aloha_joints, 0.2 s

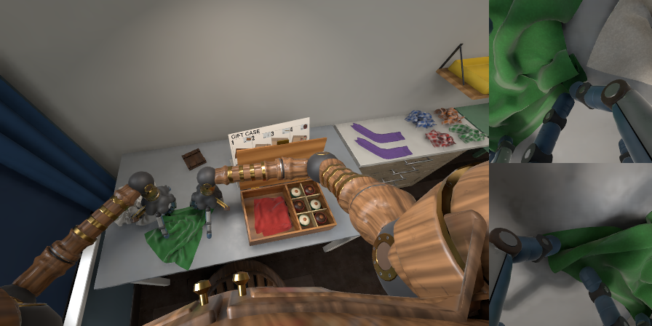R joints 25 50 -107 98 49 -73 -8, 490 103 24, 0 17 -99, 1 99 17, 40, tips 0 -30 179, 146 0 158, 0 30 179, -146 0 157. L joints 79 48 -115 114 42 -89 -46, 495 284 48, 0 0 -100, 1 100 0, 0, tips 0 12 179, 115 0 177, 0 -7 179, -115 0 177. Torso joints 503. Base. Camera 106 -11 936, 55 -11 -83, -19 -98 0
[1.387, 0.839, -2.001, 1.986, 0.735, -1.554, -0.809, 0.00, 0.000, 0.012, 0.179, 0.115, 0.000, 0.177, 0.000, -0.007, 0.179, -0.115, 0.000, 0.177, 0.435, 0.869, -1.862, 1.713, 0.847, -1.271, -0.133, 0.20, 0.000, -0.030, 0.179, 0.146, 0.000, 0.158, 0.000, 0.030, 0.179, -0.146, 0.000, 0.157, 0.503, 0.000, 0.000, 0.000]

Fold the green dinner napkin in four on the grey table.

[1.407, 0.843, -2.000, 1.985, 0.739, -1.553, -0.832, 0.00, 0.000, -0.004, 0.170, 0.115, 0.000, 0.177, 0.000, 0.016, 0.163, -0.115, 0.000, 0.177, 0.437, 0.868, -1.864, 1.712, 0.846, -1.268, -0.135, 0.22, 0.000, -0.033, 0.180, 0.146, 0.000, 0.157, 0.000, 0.030, 0.179, -0.147, 0.000, 0.157, 0.503, 0.000, 0.000, 0.000]
